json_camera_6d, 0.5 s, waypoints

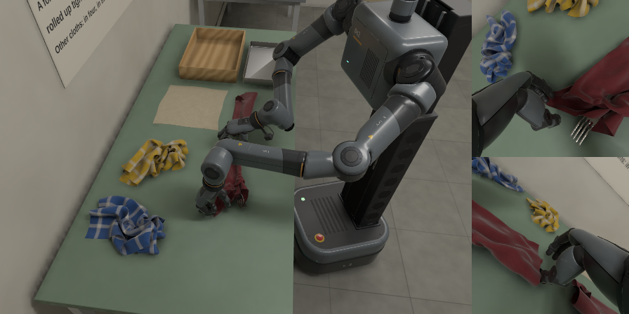R -19 -43 1318, -25 65 72, -96 -24 -13, 34, tips 17 22 123, 26 73 124, 6 73 125, -13 41 67. L -51 160 1127, 48 60 64, 88 -32 -36, 36, tips 17 -20 124, 26 -74 125, 6 -73 124, -13 -40 67. Base. Camera 963, 1 -68 -73
{"right": {"position": [-0.019, -0.043, 1.318], "rotation": [-0.087, 0.724, -0.685, -0.964, -0.235, -0.126], "gripper": 0.034, "thumb": [0.017, 0.022, 0.123], "index": [0.026, 0.073, 0.124], "middle": [0.006, 0.073, 0.125], "ring": [-0.013, 0.041, 0.067]}, "left": {"position": [-0.051, 0.160, 1.127], "rotation": [0.013, -0.730, 0.683, 0.877, -0.321, -0.359], "gripper": 0.036, "thumb": [0.017, -0.020, 0.124], "index": [0.026, -0.074, 0.125], "middle": [0.006, -0.073, 0.124], "ring": [-0.013, -0.040, 0.067]}, "base": [0.000, 0.000, 0.000]}

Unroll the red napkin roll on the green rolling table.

{"right": {"position": [-0.019, -0.039, 1.322], "rotation": [-0.087, 0.727, -0.681, -0.964, -0.234, -0.127], "gripper": 0.042, "thumb": [0.016, 0.014, 0.124], "index": [0.025, 0.073, 0.124], "middle": [0.006, 0.073, 0.125], "ring": [-0.013, 0.041, 0.067]}, "left": {"position": [-0.045, 0.180, 1.113], "rotation": [0.014, -0.731, 0.683, 0.873, -0.325, -0.365], "gripper": 0.039, "thumb": [0.017, -0.020, 0.124], "index": [0.026, -0.078, 0.125], "middle": [0.006, -0.073, 0.125], "ring": [-0.013, -0.040, 0.066]}, "base": [0.000, 0.000, 0.000]}
